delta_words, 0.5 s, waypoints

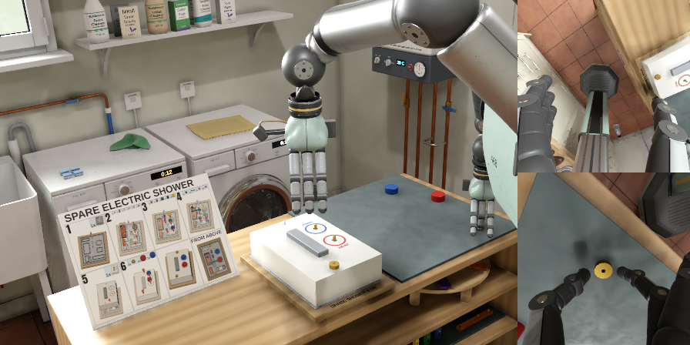R 612 867 1598, -2 100 -3, -28 -4 -96, 35, tips 0 -27 145, 23 101 131, 0 25 146, -23 102 129. L 64 464 1027, 0 100 0, 5 0 100, 126, tips 0 76 145, 23 -74 147, 0 -74 147, -23 -74 147. Base. Camera 903, -2 38 92, 100 6 0

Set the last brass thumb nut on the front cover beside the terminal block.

R right 1 down 9 near 1 tipaway 0 close 12t500504500i500502498m500496500r500499500 L right 0 tipaway 0 B500500500
